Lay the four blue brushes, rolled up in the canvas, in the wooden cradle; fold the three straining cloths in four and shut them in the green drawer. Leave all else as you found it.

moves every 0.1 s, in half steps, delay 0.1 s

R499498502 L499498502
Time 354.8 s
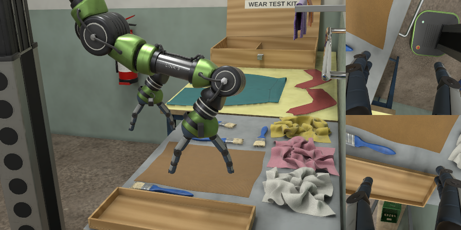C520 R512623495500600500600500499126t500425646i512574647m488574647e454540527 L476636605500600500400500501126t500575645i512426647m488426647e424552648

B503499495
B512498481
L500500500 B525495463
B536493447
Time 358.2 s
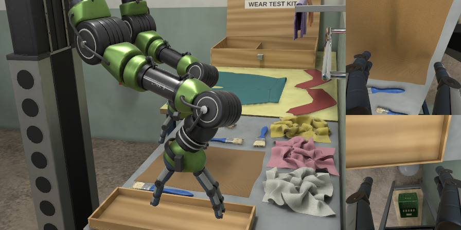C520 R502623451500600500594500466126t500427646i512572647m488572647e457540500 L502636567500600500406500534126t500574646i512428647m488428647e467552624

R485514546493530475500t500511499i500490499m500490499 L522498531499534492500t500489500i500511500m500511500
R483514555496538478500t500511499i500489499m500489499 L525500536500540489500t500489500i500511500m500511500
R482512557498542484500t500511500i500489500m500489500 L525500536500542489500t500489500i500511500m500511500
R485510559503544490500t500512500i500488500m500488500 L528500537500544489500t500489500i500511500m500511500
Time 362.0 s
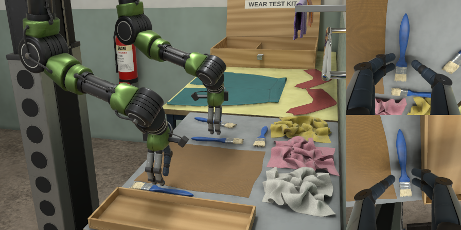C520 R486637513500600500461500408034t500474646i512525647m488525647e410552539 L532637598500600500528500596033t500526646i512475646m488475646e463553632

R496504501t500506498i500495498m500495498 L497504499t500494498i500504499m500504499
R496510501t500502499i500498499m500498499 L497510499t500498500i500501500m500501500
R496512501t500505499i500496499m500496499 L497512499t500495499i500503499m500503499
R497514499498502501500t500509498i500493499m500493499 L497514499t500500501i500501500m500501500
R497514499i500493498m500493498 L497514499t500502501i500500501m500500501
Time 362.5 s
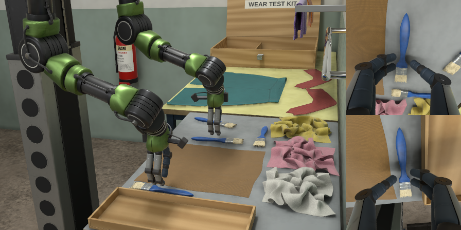C520 R486638513500600500461500408026t500478644i512522646m488522646e410552539 L532639598500600500528500596027t500522645i512478646m488478646e464553631

R497516499t500496502i500503501m500503501 L499514498i500499501m500499501
R498514501i500505502m500505502 L499514498
R498514501 L499514498
R498514501 L498516501
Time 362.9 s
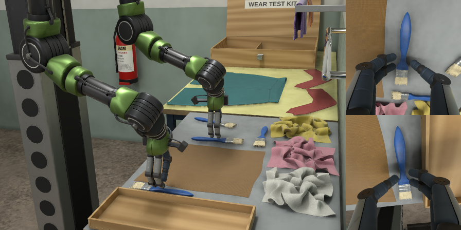C520 R485641513500600500461499408023t500480645i512520646m488520646e410552538 L532641598500600500528500596028t500523646i512477647m488477647e465553631

R498514501 L498516501
R498516501 L498516501
R496516501 L498514501
R498516501 L498514501
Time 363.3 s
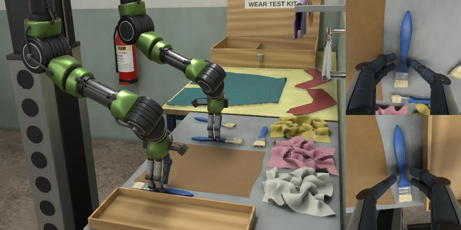C520 R485643513500600500461500408027t500477646i512521647m488521647e411552538 L532644598500600500528500596029t500523646i512477647m488477647e465553630

R498514501 L498514501
R498514501 L498514501
R498514501 L498514501
R498512501i500501500 L498512501
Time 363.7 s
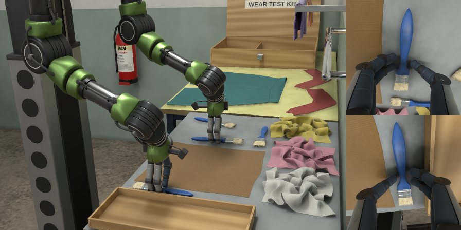C520 R485646513500600500461500408027t500477646i512521647m488521647e412552537 L532646598500600500528500596029t500523646i512477647m488477647e466552629

R498498501 L498498501
Rt500499500i500502500
Rm500501500
hold
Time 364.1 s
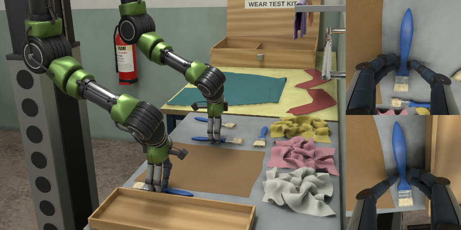C520 R485646513500600500461500408026t500478645i512521646m488522647e412553537 L532646598500600500528500596029t500523646i512477647m488477647e467552629

hold
Ri500503501
Rt500504500i500497500m500495500 Lt500495500i500505500m500505500
Ri500496500 L500500500
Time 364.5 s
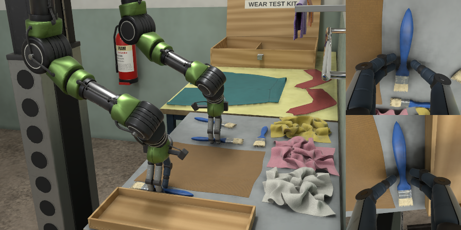C520 R485646513500600499461499408027t500477645i512521646m488522647e412553537 L532646598500600500528500596029t500524646i512477647m488477647e466552629

Rt500504500i500495500m500495500 Lt500494500i500505500m500505500
Rt500504500i500496500m500495500 Lt500495500i500505500m500505500
Rt500504500i500495500m500495500 Lt500495500i500505500m500505500
Rt500504500i500495500m500495500 Lt500495500i500505500m500505500
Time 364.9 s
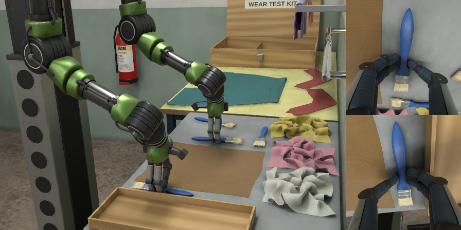C520 R485646513500600500461499408018t500482645i512517646m488517647e412553537 L532646598500600500528500596017t500517646i512483647m488483647e467552629

Rt500499500i500495500m500500499 Lt500500499i500505500m500500499
Ri500495500m500500499 Lt500500499i500503499m500500499
Ri500495500 Lt500493497i500504498m500506498
Rt500504499i500499499m500498499 Lt500487496i500506497m500510497
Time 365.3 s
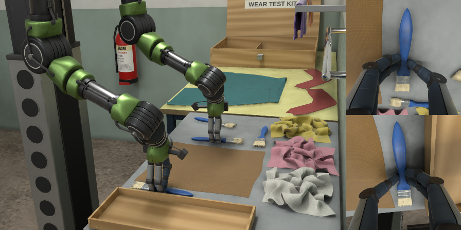C520 R485646513500600500461499408015t500482646i512511647m488516647e412553537 L532646598500600500528500596014t500517646i512487647m488484647e467552629

Rt500509497i500497498m500494498 Lt500485494i500508496m500512496
Rt500514495i500493497m500491497 Li500509497
Ri500491496m500490497 Lt500487495
Rm500490497
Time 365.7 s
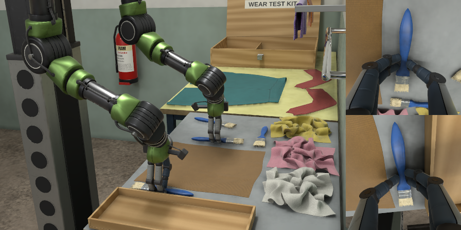C520 R485646513500600500461500408011t500485645i512510646m488515646e412553537 L532646598500600500528500596010t500514645i512487646m488485646e467552629

Rt500506498i500494498m500493498 Li500509496
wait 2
R498480501500498500500 L497478499500496500500
R500462500500494500500 L494460496500492500500
R502450495499486498500 L489448487499482498500t500490496
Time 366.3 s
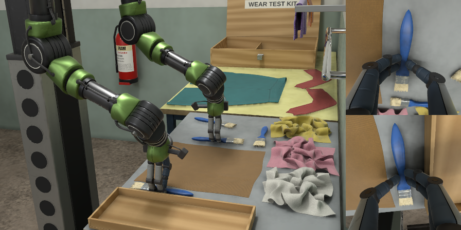C520 R485645513500600500461500408006t500487644i512508646m488512645e412552537 L532645598500600500527500596002t500509643i512491645m488488646e466552629

R504452492499476498500m500498500 L480454480499472498500t500496498i500504499
R503464490499466498500t500502500m500498500 L473468471497462499500t500497499i500503500
R504478492500466500500t500499503i500499502m500500502 L475482473497464499500t500504504i500498503m500498503
Rt500499503m500499502 L483492481497474499500i500499503
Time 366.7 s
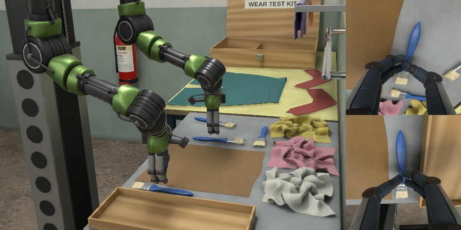C520 R486638512501600499473500404000t500491643i512505645m488508645e411552538 L529638594501600499513501599000t500504641i512495644m488494643e465553630

Rt500501502m500498502 Lt500502503i500501502m500500502
Rt500504500m500496500 L496498499500496500500t500498501i500503501m500503501
Rt500501500m500499500 Lt500498499i500502499m500502499
Rt500505498i500495498m500496498 Lt500492496i500506497m500506497
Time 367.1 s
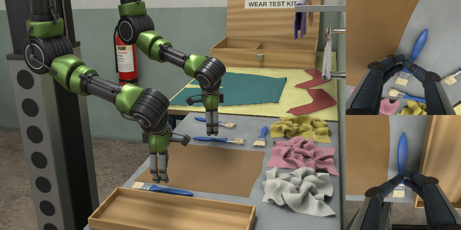C520 R486637511500600500481500402000t500492645i512504647m488506647e413553537 L528638592502600499504501600000t500506645i512495647m488494647e465553629

Rt500509495i500492496m500493496 Lt500493497m500505498
Rt500512494i500490496m500491496 Lt500507503i500492503m500492503
Rt500510495i500492496 Lt500535509i500473507m500471508
Lt500557505i500450505m500448505
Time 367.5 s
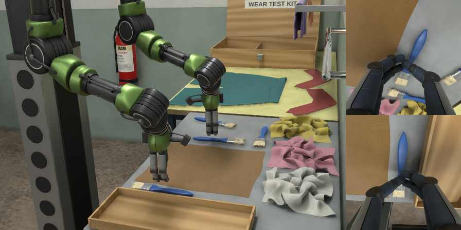C520 R486637511500600500481500402000t500496643i512502646m488503645e413553537 L528638593501600499505501600000t500508646i512492647m488491647e465552629

Lt500557498i500447500m500445499
Lt500538494m500465497
Rt500508496 Lt500520494i500474494m500476494
Lm500488496
